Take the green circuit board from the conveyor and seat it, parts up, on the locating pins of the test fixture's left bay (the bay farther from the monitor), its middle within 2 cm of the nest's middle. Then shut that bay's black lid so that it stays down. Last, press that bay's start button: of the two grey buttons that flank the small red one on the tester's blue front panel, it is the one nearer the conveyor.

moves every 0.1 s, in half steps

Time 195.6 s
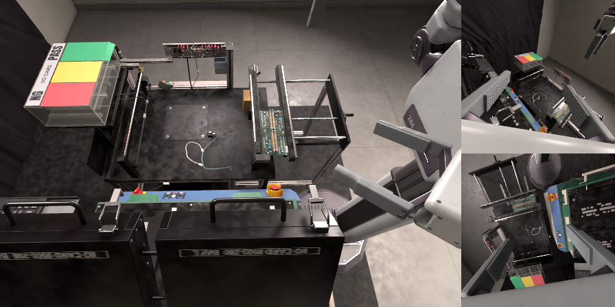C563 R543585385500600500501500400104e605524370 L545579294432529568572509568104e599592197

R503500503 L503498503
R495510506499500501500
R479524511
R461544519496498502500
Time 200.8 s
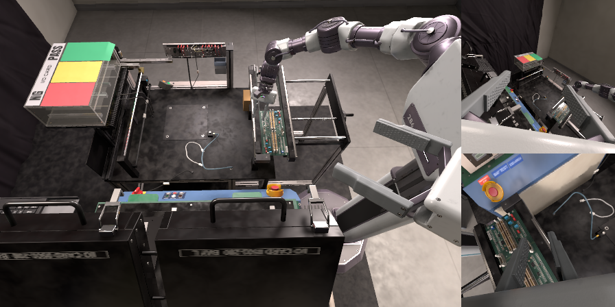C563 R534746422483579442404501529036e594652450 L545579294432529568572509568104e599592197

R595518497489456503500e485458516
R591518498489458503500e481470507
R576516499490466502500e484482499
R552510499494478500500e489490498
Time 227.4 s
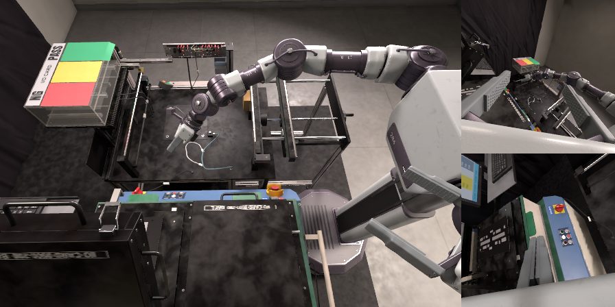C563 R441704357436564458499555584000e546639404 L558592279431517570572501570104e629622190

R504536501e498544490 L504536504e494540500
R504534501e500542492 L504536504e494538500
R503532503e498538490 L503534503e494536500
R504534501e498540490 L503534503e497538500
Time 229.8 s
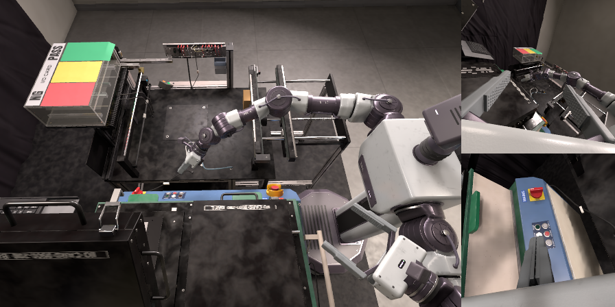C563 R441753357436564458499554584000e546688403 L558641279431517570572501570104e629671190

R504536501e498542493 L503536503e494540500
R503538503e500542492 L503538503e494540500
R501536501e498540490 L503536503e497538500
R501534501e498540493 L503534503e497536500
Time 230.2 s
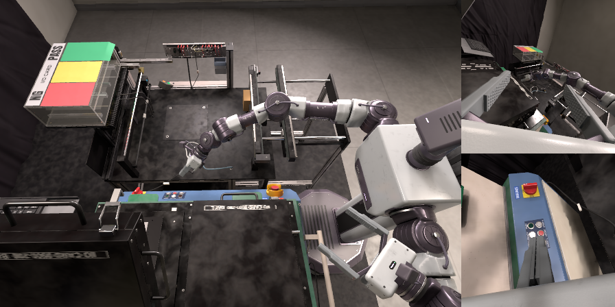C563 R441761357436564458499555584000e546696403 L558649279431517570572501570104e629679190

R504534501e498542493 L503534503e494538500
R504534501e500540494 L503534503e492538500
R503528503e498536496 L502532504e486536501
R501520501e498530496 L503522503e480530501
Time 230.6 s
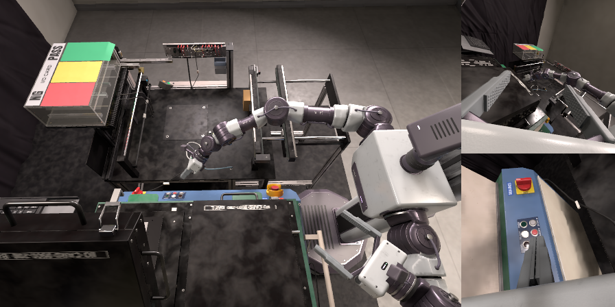C563 R441768357436564458499555584000e546703404 L558656280431517570572501570104e628687190

R503512503e498520496 L503512503e485520502
Le493506502
L503500503
hold
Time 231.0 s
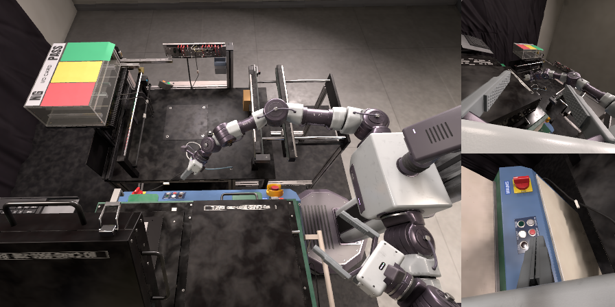C563 R441770357436564458499555584000e546705404 L558657280431517570572501570104e626689190

hold
hold
R498506493494502503500
R495512485489506506500
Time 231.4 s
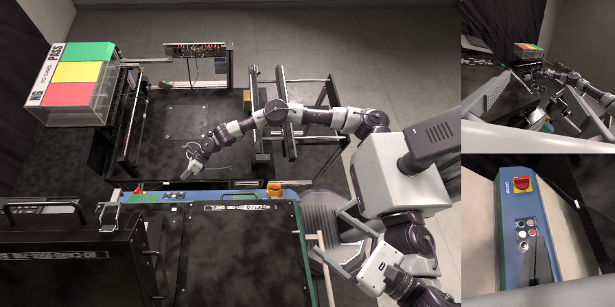C563 R441770357435563457499555583000e546706404 L558658279431517570572501570104e627689190

R492520474481510509500
R488520468477512514500
R487522469477512514500
R489520471478510512500
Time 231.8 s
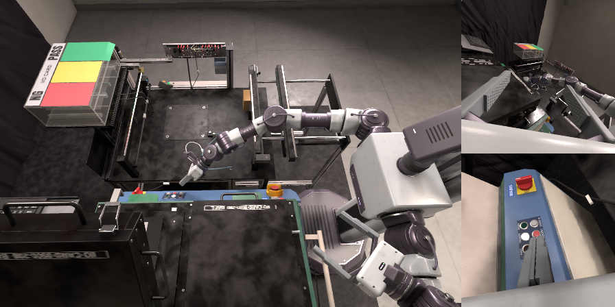C563 R438775351428552454501567574000e547716402 L558658279431517570571501570104e627689190

R494520473485506511500
R500522476492504506500
R502518480
R502510489
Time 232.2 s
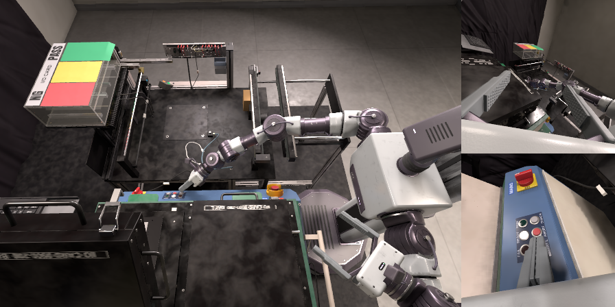C563 R437780346424545453500572569000e548723397 L558658279431517570571501570104e627689190

R502508491
R504506493
R504498501
R505490510
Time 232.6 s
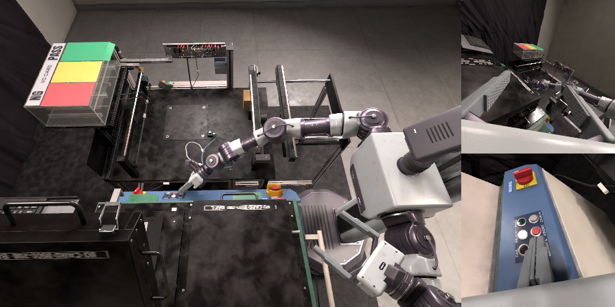C563 R437780345424545453500572569000e548724395 L558658280431517570572501570104e626689190

R502482518
R502478521
R504482517
hold
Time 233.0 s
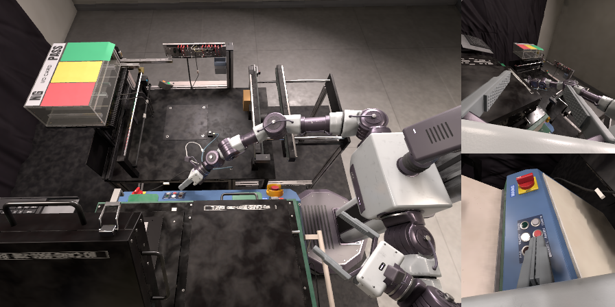C563 R437777348424545453500572569000e548722400 L558658279431517570571501570104e627689190

hold
hold
hold
R511482518500500500540
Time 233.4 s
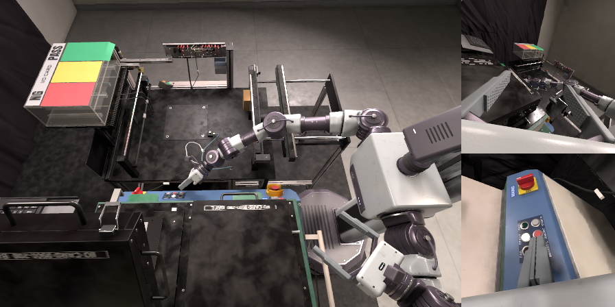C563 R437777348424545453500572569000e548722400 L558658279431517570572501570104e627689190

R519468533500500500540
R525456547499500501540
R529456545499500501540
R528454547500500500540
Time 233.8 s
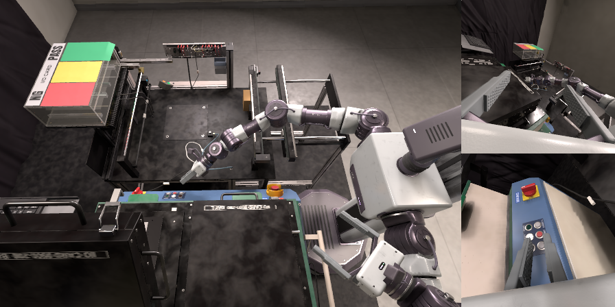C563 R441770356423544453500572569025e551716414 L558658280431517570572501570104e627689190

R528454547500500500540
R526454548500500500540
R528458547500498500540
R523464537500498500540
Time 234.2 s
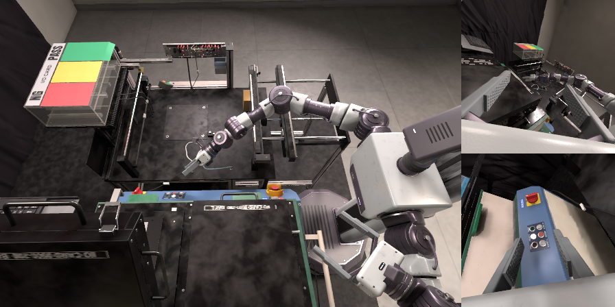C563 R446761365423544454500572570061e555710426 L558658279431517570572501570104e627689190

R517472529500500500540
R511484515499500499534
hold
R501498501
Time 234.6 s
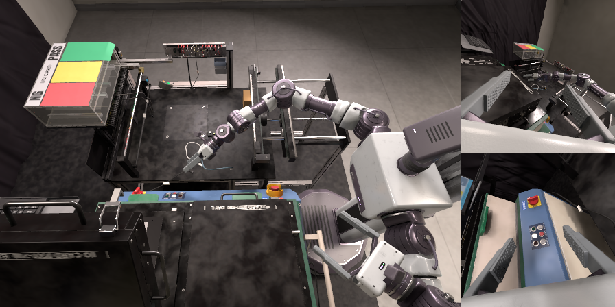C563 R449758369424545453500572569097e558707430 L558658280431517570572501570104e627689190

hold
hold
hold
hold
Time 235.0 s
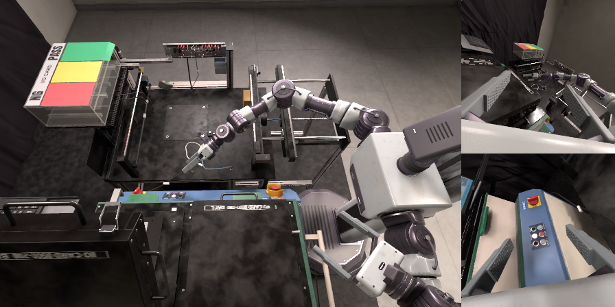C563 R449758369424545453500572569104e558707430 L558658280431517570572501570104e627689190

R500496500
hold
hold
hold
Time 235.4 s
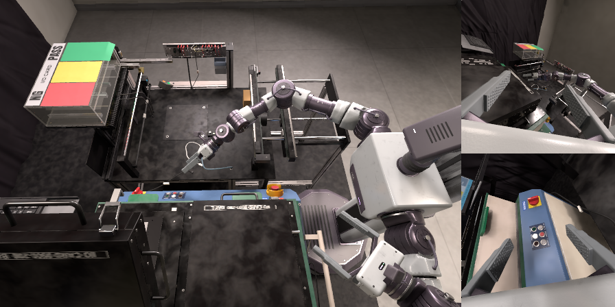C563 R448757368424545453500572569104e557707430 L558658280431517570572501570104e627689190

hold
hold
hold
hold
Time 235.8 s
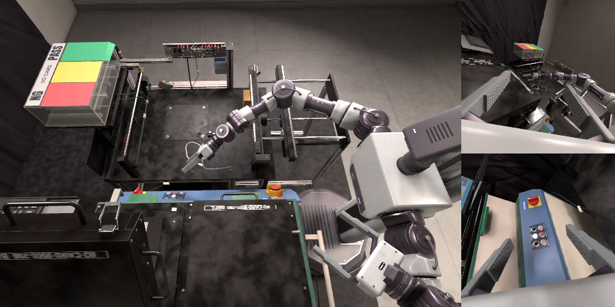C563 R448757368424545453500572569104e557707430 L558658280431517570572501570104e627689190

hold
hold
hold
hold
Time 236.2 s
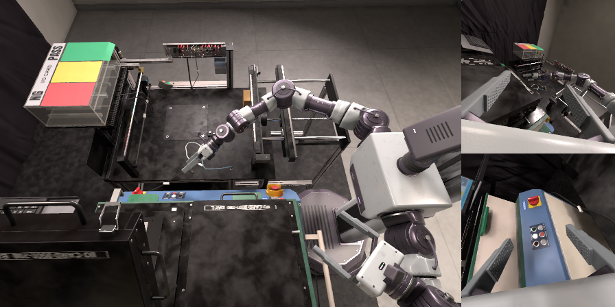C563 R448757368424545453500572569104e557707430 L558658280431517570572501570104e627689190

hold
hold
hold
hold
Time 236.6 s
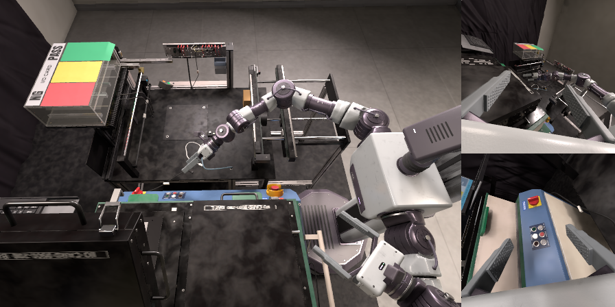C563 R448757368424545453500572569104e557707430 L558658280431517570572501570104e627689190

done
